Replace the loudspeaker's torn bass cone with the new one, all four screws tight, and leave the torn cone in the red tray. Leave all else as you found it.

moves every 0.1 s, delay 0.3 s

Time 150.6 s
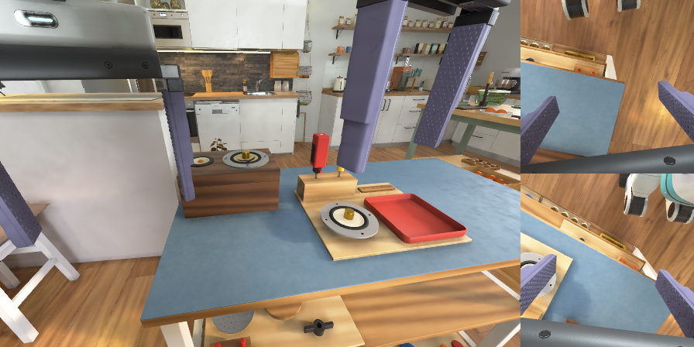C527 R536520302500600500414500449128e600486281 L464534294500600500414500449128e427480230

hold
R500498500 L500498500
R500494500e500494500 L500494500e500494500
R500489500e500488500 L500489500e500487500
R500483500e501483500 L500483500e500482500
R500479500e500480500 L500479500e500480500
R500474500e498477499 L500474500e501479500
R500475500e498478499 L500475500e501479500
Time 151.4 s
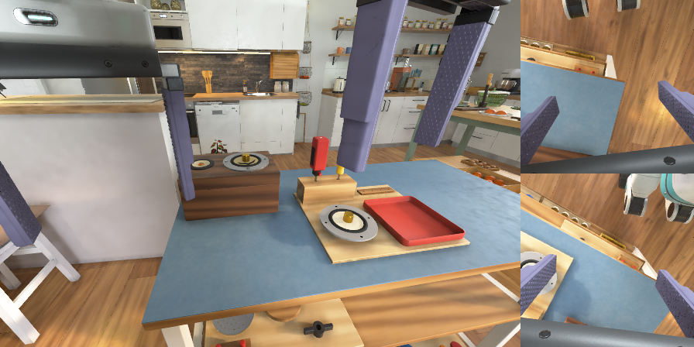C527 R536520302500600500414500449128e600486281 L464533294500600500414500449128e427480230

R500478500e499479500 L500478500e500480500
R500480500e500480500 L500480500e500480500
R500480500e500480500 L500480500e500480500
R500481500e500480500 L500481500e500480500
R500481500e500480500 L500481500e500480500
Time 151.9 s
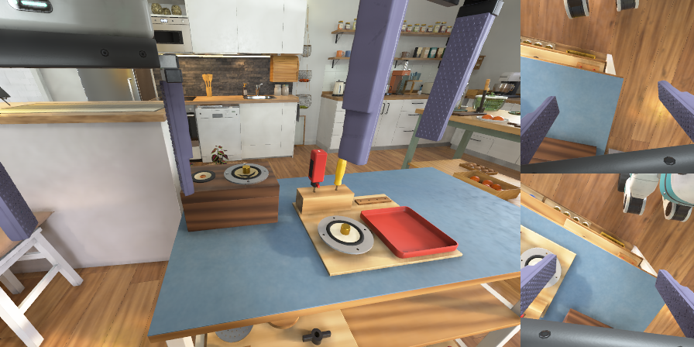C527 R536518302500600500414500449128e599485281 L464532294500600500414500449128e427480230

R500482500e501481500 L500481500e500480500
R500481500e500480500 L500481500e500480500
R500480500e500480500 L500480500e500480500
R500480500e500480500 L500480500e500480500
R500479500e500480500 L500480500e500480500
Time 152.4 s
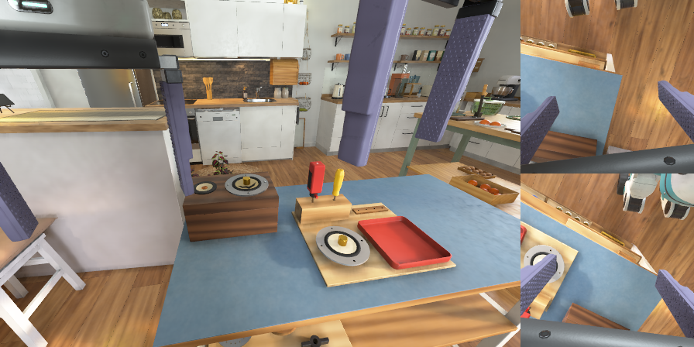C527 R536518302500600500414500449128e599486281 L464532294500600500414500449128e427480230

R500481500e500480500 L500481500e499480500
R500481500e500480500 L500481500e499480500
R500480500e500480500 L500480500e500480500
R500481500e501481501 L500481500e500480500
R500485500e502482501 L500485500e499480500
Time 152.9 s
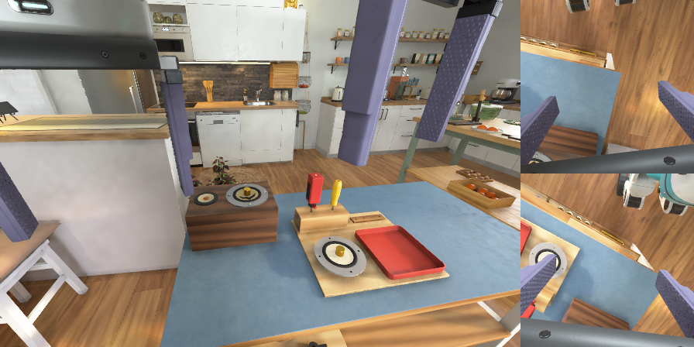C527 R536518302500600500414500449128e599486281 L464532294500600500414500449128e427480230

R500491500e502487501 L500491500e498485500
R500496500 L500496500
hold
hold
hold
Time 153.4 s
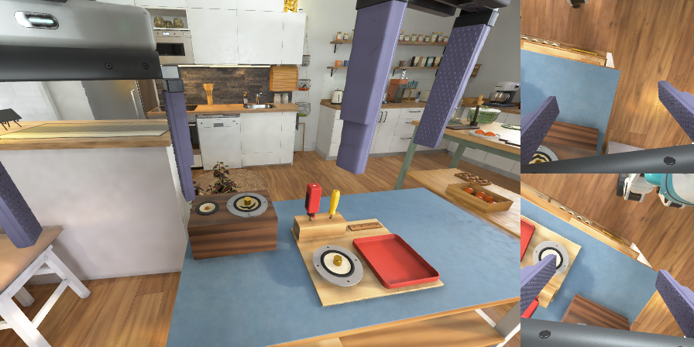C527 R536520302500600500414500449128e600486281 L464534294500600500414500449128e427480230

hold
B501500499
B509500493
B524500481
B539499469
L498502505 B548498461
R500501503 B551498459
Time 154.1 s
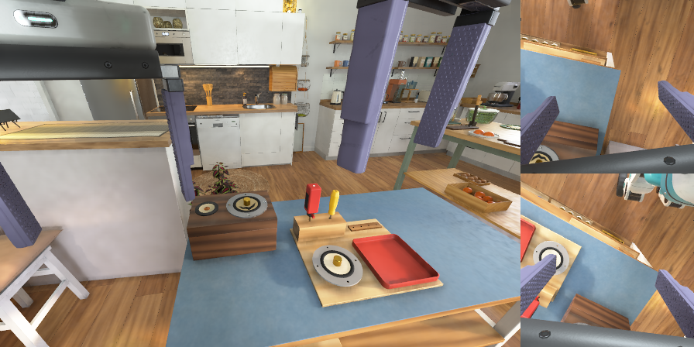C527 R536520302500600500414500449128e599486283 L464533294500600501414500449128e426480233

B546498463
B535499472
B519500485
R500499497
hold
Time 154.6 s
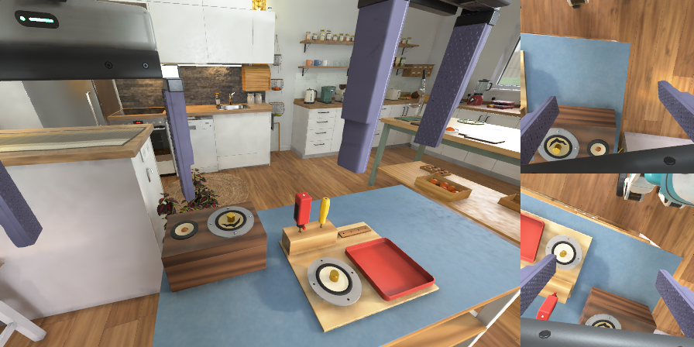C527 R536520302500600500414500449128e600486281 L464534294500600500414500449128e427480231

hold
hold
hold
hold
hold
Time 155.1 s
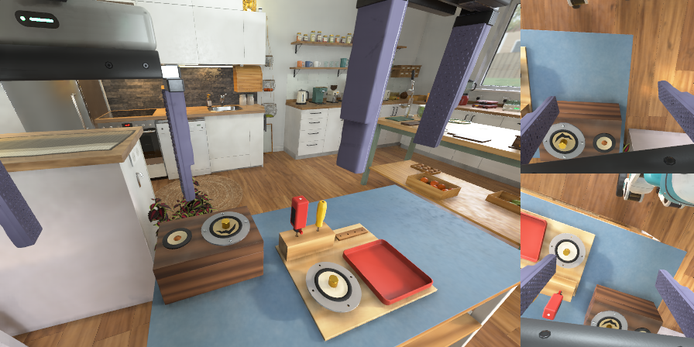C527 R536520302500600500414500449128e600486282 L464534294500600500414500449128e427480230

hold
R501500501
R502500503501502501500
R505500506501503502500
R508501510501504503500e508505496
